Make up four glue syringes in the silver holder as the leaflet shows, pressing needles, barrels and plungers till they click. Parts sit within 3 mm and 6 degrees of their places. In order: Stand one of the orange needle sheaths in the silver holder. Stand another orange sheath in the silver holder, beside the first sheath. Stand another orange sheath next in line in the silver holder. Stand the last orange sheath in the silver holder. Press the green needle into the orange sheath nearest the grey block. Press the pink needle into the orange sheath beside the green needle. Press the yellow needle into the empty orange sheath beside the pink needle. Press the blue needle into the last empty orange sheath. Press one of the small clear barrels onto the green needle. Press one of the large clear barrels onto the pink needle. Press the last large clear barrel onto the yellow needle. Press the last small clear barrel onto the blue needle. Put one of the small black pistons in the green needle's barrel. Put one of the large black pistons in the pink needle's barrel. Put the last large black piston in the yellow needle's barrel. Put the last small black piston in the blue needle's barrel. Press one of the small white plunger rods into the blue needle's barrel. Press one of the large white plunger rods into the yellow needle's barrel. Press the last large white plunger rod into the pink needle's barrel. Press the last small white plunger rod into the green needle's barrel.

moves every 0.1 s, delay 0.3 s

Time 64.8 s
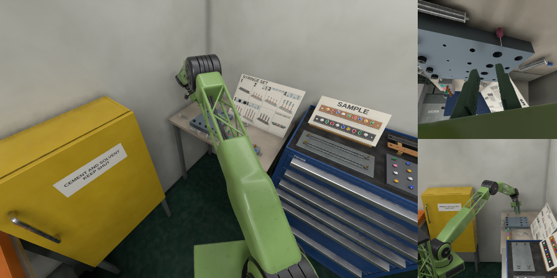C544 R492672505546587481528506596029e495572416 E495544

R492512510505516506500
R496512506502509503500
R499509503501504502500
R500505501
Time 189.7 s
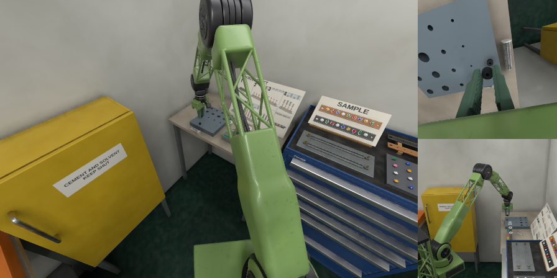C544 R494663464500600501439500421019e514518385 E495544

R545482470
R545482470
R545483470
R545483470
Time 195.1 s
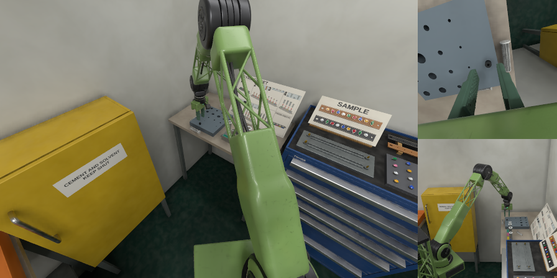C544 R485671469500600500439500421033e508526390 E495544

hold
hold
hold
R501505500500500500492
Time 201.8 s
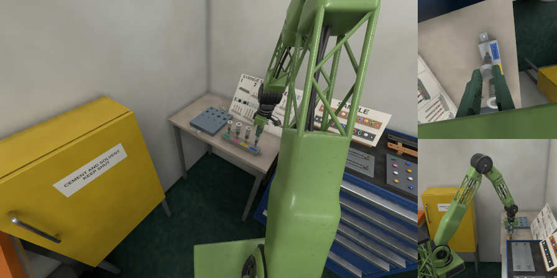C544 R566657416500600499439499421020e558494358 E495544

R500490500
R500481500501505500500
R499474502502511499518
R498468504502519498500
R495466508502526498500
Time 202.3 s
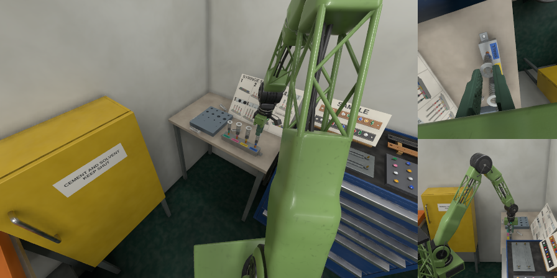C544 R566654416500600499439499421020e557491355 E495544

R491469514502530498500
R487476522503531497500
R484490528503531497500
R481502531503531497500
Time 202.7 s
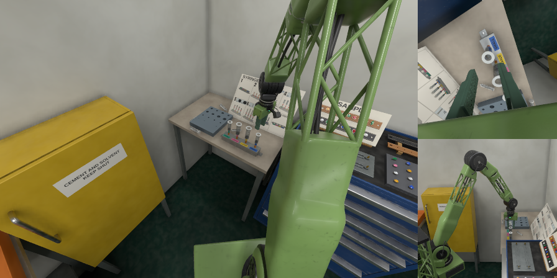C544 R565640418503600502417503444038e554486345 E495544

R481511532503531497500
R481513531503531497500
R481515530503531498500
R481517530504531498500
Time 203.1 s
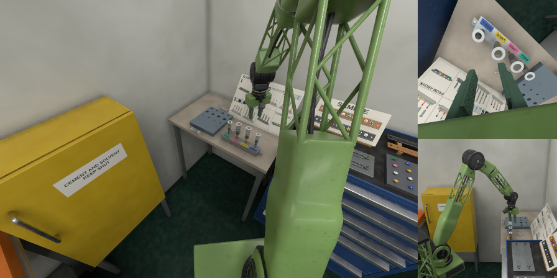C544 R558637430509600503401509487038e548489352 E495544

R482518530504531497500
R482519529503531497500
R483522527503531497500
R484524525503531497500
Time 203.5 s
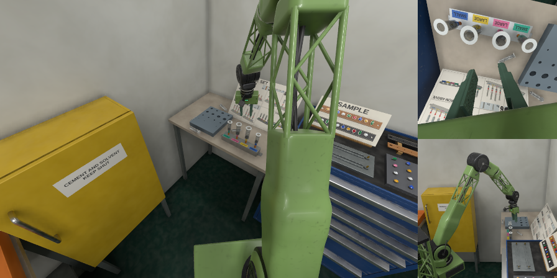C544 R550644443514599503406512533038e542497364 E495544

R486527522504532497500
R488531519504532497500
R491535514504531498500
R493537510503530498500
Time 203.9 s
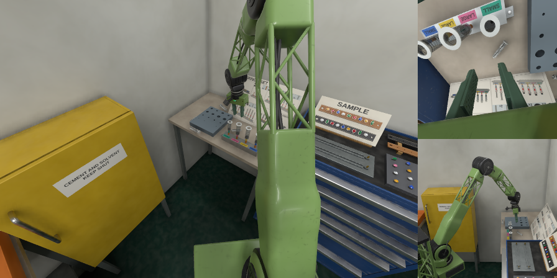C544 R542653454519598499432514572038e536508378 E495544

R497535506503528498500
R498532504503524498500
R499524502502517498500
R499517501501509499500
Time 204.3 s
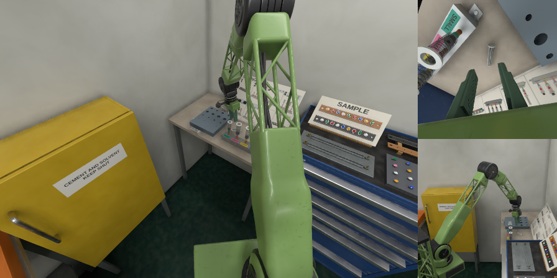C544 R539668460521598494471512595038e532520390 E495544

R500510500
R500505500500501500500
R500503500
hold
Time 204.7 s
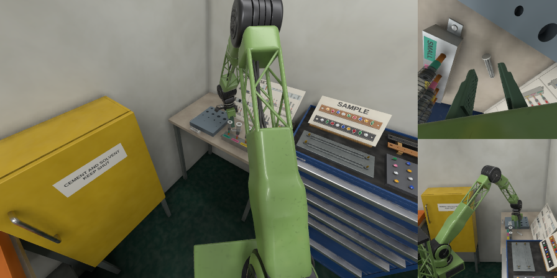C544 R539678461522597492493510599038e532526395 E495544

hold
hold
R500506500500500501488
R500512499
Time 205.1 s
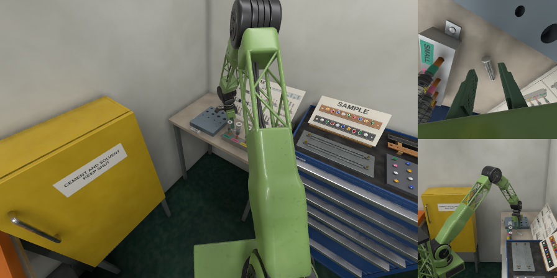C544 R539679461522597491493511599038e532526395 E495544

R500517498500500501500
R499518498
R500516499
R500513499
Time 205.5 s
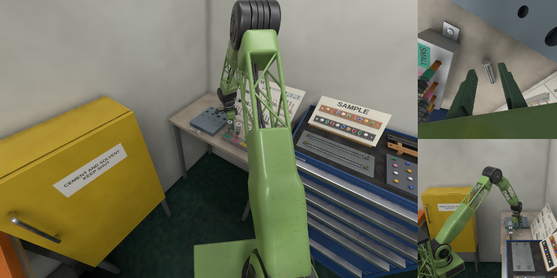C544 R538684460521597491493510599035e532529397 E495544

R500508498
R500505499
hold
hold
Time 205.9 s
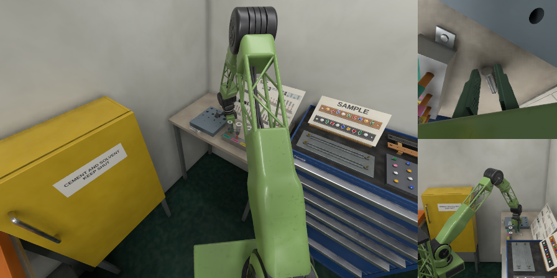C544 R538689460521597491493510599026e532532400 E495544

R500500500500500500474
hold
hold
hold
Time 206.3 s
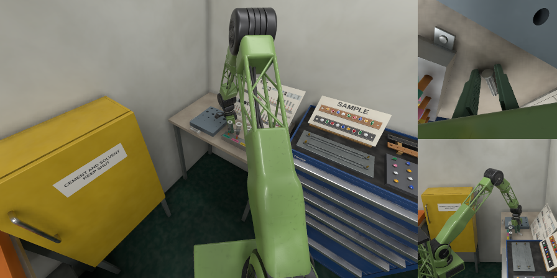C544 R538689460521597491493510599019e532532400 E495544

hold
hold
hold
hold
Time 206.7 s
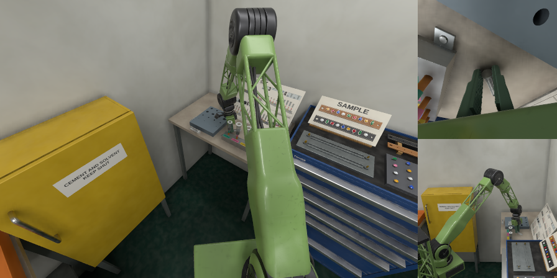C544 R538689460521597491493510599018e532532400 E495544

R500495500
R500491501500500501500
R503487503499499503500
R508486507496497505500
R516486512493494509500
R523487515491491513500
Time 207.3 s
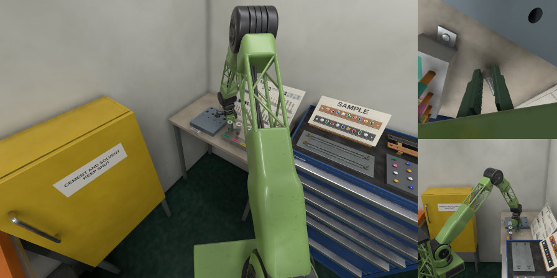C544 R539685461518598490491511599018e533530399 E495544

R528481506488489516500
R529472493487487519500
R528465481486486521500
R526463472484485522500
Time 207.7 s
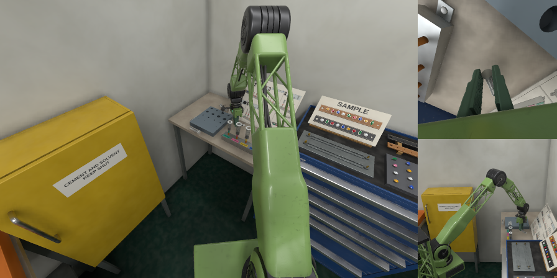C544 R549677464501597477474522594018e545531400 E495544

R522463467483485522500
R521461464483485522500
R520461463483485522500
R519461462483484522500
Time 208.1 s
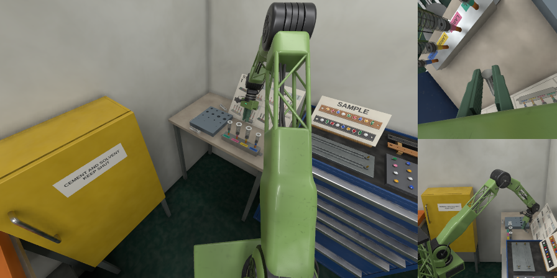C544 R560662452479587455447528580018e560529397 E495544

R518462460483484522500
R516462458482485522500
R510465455482485522500
R503469453483484522500
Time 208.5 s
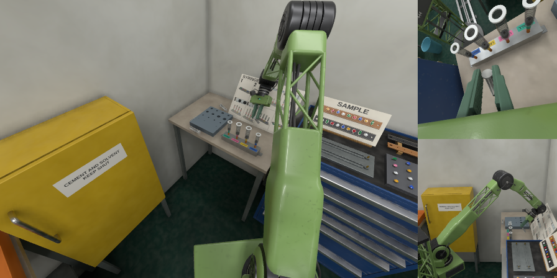C544 R567647438468568434425524561018e570528395 E495544

R495476455484485520500
R489485459486487517500
R488496471489490512500
R492503484494494507500
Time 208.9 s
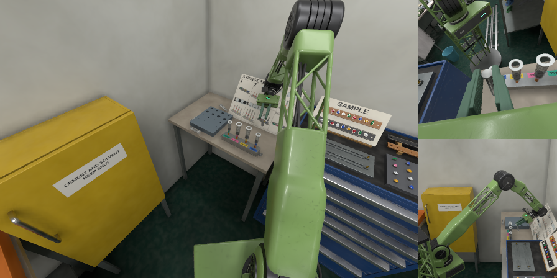C544 R568633417467536413407506537018e572527394 E495544

R496506494
R499505497499499500500
hold
hold
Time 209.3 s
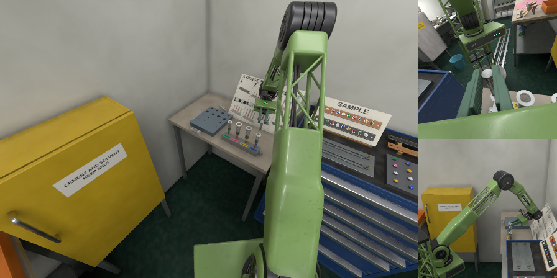C544 R565634411471527408405500530018e569529395 E495544

R500500500
hold
hold
R500503500
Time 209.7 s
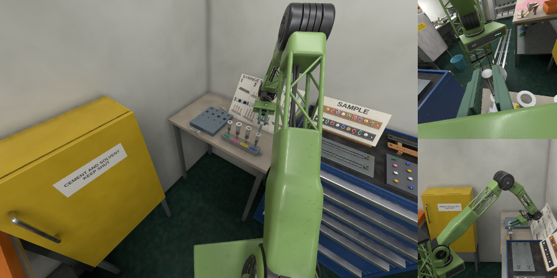C544 R565634411471526408404500530018e569529396 E495544

R500507501499500500500
R499509501498500500500
R499509501
R500507500
R500505500
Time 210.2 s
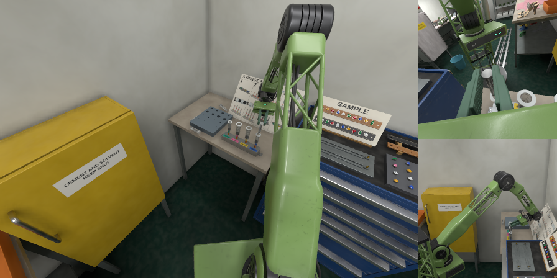C544 R565636411471526408404500530018e569531398 E495544

hold
hold
hold
R501509500
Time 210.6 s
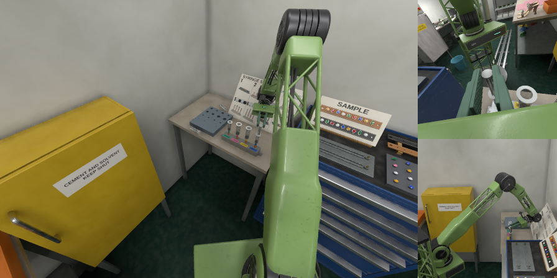C544 R565639411471525407404501530018e569533399 E495544

R501519500
R500523500
R500521500
R500516500
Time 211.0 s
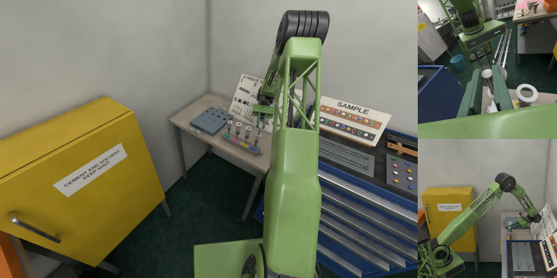C544 R565643411471525407404501530018e570535401 E495544

R500511500
R500507500
R500506500
R500506500
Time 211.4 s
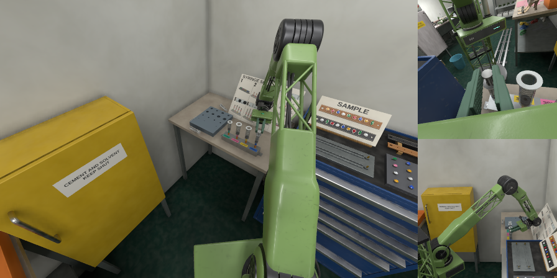C544 R565650411471525407404501530018e570540404 E495544

R500507500
R500506500501500500500
hold
R500506500
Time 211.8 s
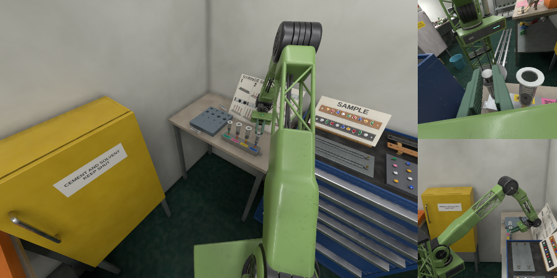C544 R565651411471524407404501530018e571541405 E495544

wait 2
R500502500
R500498500
R500497500
R500497500
